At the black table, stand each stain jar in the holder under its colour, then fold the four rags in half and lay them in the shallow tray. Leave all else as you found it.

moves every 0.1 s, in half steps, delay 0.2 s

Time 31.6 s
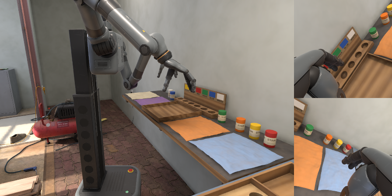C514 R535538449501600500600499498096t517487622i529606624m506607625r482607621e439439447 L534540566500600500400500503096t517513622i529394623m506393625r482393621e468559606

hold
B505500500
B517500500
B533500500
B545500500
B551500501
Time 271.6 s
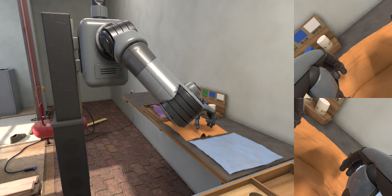C514 R572590467501600500593499537057t517510623i527584624m506584625r487540566e524535370 L557591511500600500407500464053t517488624i527419625m506418625r487460566e482504566

hold
hold
hold
hold
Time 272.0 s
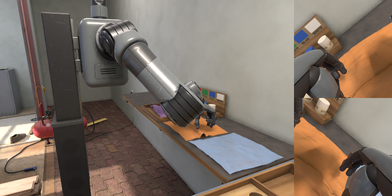C514 R572589467500600500593500537057t517510623i527584624m506584625r487540566e524535370 L556591511500600500407500464054t517489624i527418625m506418624r487460567e482504566

hold
R500504500 L500504500
R500510500 L500508500
R498516499 L502514501499500502500
R498518499 L502520501
R500520500501502498500 L501522498
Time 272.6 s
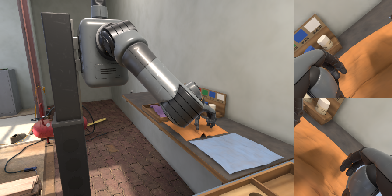C514 R572590467500600500593500537057t517510623i527584624m506584625r487540566e524535370 L556592511500600500407500464054t517489624i527418625m506418624r487460567e482504566

R499520502 L501520498499498502500
R499522502 L500520500
R500520500 L500520500
R501516498 L500516500
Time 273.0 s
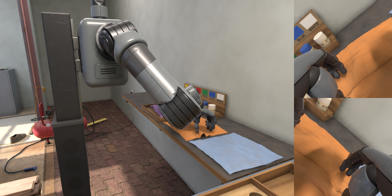C514 R572595467500600500593499536057t517510623i527584624m506584625r487540566e522537371 L557596511499600499407498463054t517489624i527418625m506418624r487460567e483507565

R500508500 L500508500
R500504500
hold
L500504500
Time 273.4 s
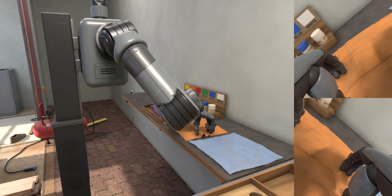C514 R572598467501600500593499536057t517510623i527584624m506584625r487540566e521538372 L557599511499600499407498463054t517489624i527419625m506418624r487460567e483509564

hold
Rt500504500i500497500m500497500 Lt500495500i500502500m500502501
Rt500507500i499494500m500495500 Lt500493500i500505500m500505501
Lm500505500
Rt500505500i500495500m500495500 Lt500495500i500505500m500505500
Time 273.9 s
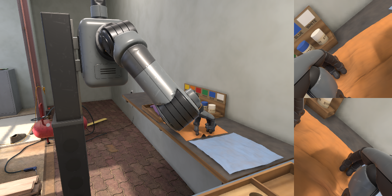C514 R572598467501600500593499536055t517511623i527582624m506584624r487540566e521538372 L557599511499600499407499463051t517487624i527419625m506419624r487460567e483509564

R498502499t500504500i500495500m500495500 Lt500496500i499506500m500505500
Rt500504500m500495500 Li499506500m500501500
Rt500504500i500496500m500495500 Lt500497500i499506500
Rt500504500i500496500m500495500 Lt500496500i499506500
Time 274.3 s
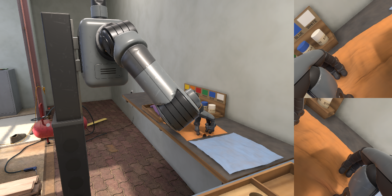C514 R572598467501600500593499537045t516516623i526575624m506580625r487540566e521538372 L557599511499600500407499463041t517480624i526426625m506420625r487460567e483509564

Rt500504500i500496500m500495500 Lt500496500i499506500
Rt500504500i500496500m500495500 Lt500496500i499507500
Rt500505500i500496500m500495500 Lt500496500i499508499
Ri500496500m500494500 Lt500496500i500503499
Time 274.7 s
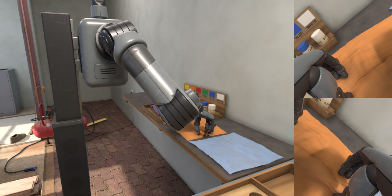C514 R572598467501600500593499537039t516518624i526571624m506576625r487540566e521538372 L557599511499600500407499463035t517477624i526430626m506420625r487460567e483509564

Rt501505500i500496500m500494500 Lt500496500i500502499m500499500
Rt501505500i500496500m500494499 Lt500496500
Rt500505500i500496500m500494499 Lt500496500
Rt500505500i500496500m500494499 Lt500496500
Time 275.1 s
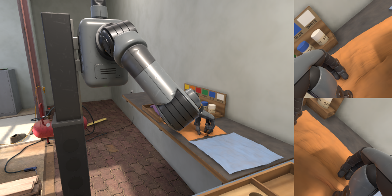C514 R572598467501600500593499537030t517522624i525566624m506572625r487540566e521538372 L557599511499600499407499463029t517472624i525433625m506420625r487460567e483509564

Rt500505500i500496500m500495500 Lt500496500
Rt500506499i500496500m500496500 Lt500496500
Rt500507499i500496500m500496500 Lt500496500
Rt500505499i500496500m500495500 L497504501t500496500
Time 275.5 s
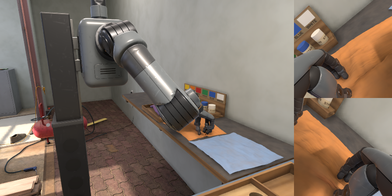C514 R572598467500600500593499537022t516525624i525561624m506565624r487540566e521538372 L557599511499600499407499463025t517468624i525432625m506419625r487460567e483509564

R504502502t501501500i500496500 Lt500496500
Ri500495500m500495500 L499504502t500496500
Ri500495500m500495500 Lt500495500
Ri500495500m500495500 Lt500495500
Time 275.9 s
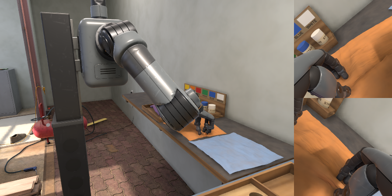C514 R572598467500600500593500536016t516526624i524557625m506560624r487540566e521538372 L557599511499600499407499463022t517464624i525433625m506419625r487460567e483509564

Ri500495500m500495500 Lt500494499
Ri500495500m500495500 Lt500493499
Ri500495499m500495500 Lt500493499i500501500
Rm500495500 Lt501487495i499507498m500506499r500500499
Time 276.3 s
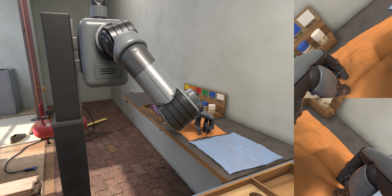C514 R572598467500600500593499536010t516526624i524552625m506555625r487540566e521538372 L557599511499600499407499463018t517460624i525433625m506419625r487460567e483509564

Rm500495500 Lt503475488i499514496m500513497r500500497
Rt502517496i499493497m500495497r500500499 Lt505469482i498519494m500518495
Rt503530490i499487494m500489493r500500497 Lt504477486r500500497
R498502499t504539484i499482491m500485490 Lm500507498r500500497
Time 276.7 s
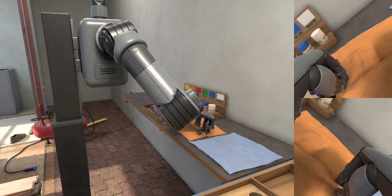C514 R572598467501600500593499537007t517525624i524548624m506550625r487540566e522538372 L557600511499600499407499463000t517446620i525438624m506427623r487460565e483509564

R501502498t504533485m500488492r500500497 Lt501512507i500502501m500498504r500500503
Rt505531486r500500497 L501502498i500503501m500499504
Rt505531486 Li500504500m500500503
Rt505532486m500488493r500500497 Li499506500m500504501
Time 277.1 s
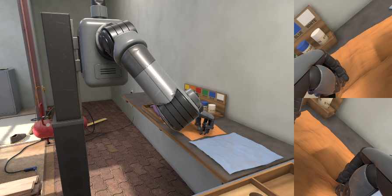C514 R572598467501600500593499537000t516534622i524548624m506546622r487540563e521538372 L557599511499600499407499463000t515446620i525439625m506433623r487460564e483509564

Rr500500497 Li499507500m500505500
R500500500m500487492 L500500500500500500500m500505500
Rr500501497 Li499508499m500506500
Rt505532485 L500502500i500503499m500505500
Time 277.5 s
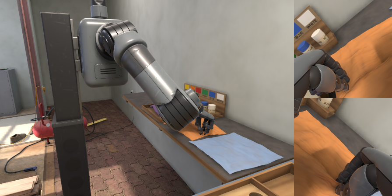C514 R572598467501600500593499537000t516534623i524548624m506547623r487540559e521538372 L557599511499600499407499463000t516454624i524442626m506436625r487460566e483509564

Lm500506499
Rr500501499 Lm500506499
R502498501 L500498500m500505500
R502488501r500501499 L500486500m500504500
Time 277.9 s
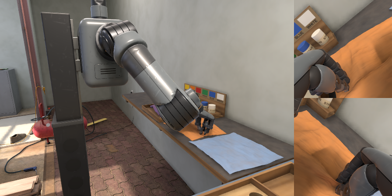C514 R572598467501600500593499536000t516534623i524548624m506547623r487541557e521538372 L557599511499600499407499463000t516455624i524443626m506443624r487460566e483509564

R500482500 L500476500m500505500
R500486500 L500482500i500502499m500506500
Lm500506499
Lt501489496i499507497m500505497
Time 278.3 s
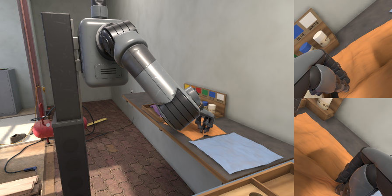C514 R572596467501600500593499536000t516534623i524548624m506547623r486543556e522537371 L557596511499600499407499463000t516456625i524444626m506447625r487460566e482508565

R500500500 Lt500501499i500503500m500500499r500500499
Lt500503499i500502500m500499499
R500496500 L499498497t500512501i501492502m500489502r500499500
R500492500 L499494497t501526502i503473502m500476502r500500501
